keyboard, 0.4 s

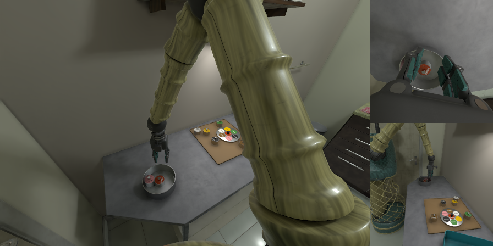R -128 586 497, -1 100 0, 100 1 -4, 46. Base. Camera 718, 0 58 81, 100 0 0

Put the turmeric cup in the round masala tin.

> d62 w72 x1
